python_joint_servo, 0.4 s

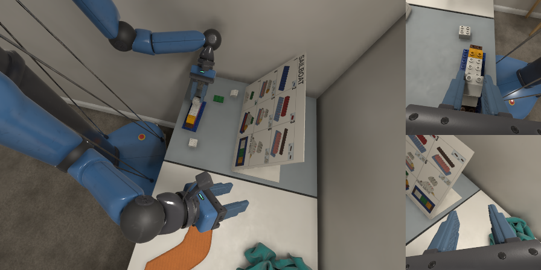R joints 40 -6 129 42 -78 106, 492 -373 1027, 86 13 -50, 39 -78 48, 50. L joints -3 12 83 45 -107 79, 445 43 845, -29 -66 -69, -92 40 0, 31. Torso joints 695. Base. Camera 387 -413 1512, 9 40 -91, 99 -11 5
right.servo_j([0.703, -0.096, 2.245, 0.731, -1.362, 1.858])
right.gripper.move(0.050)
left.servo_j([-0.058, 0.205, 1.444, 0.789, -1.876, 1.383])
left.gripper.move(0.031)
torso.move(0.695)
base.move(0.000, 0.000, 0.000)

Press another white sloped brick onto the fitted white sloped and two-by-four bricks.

left.servo_j([-0.059, 0.207, 1.420, 0.784, -1.861, 1.365])
left.gripper.move(0.000)
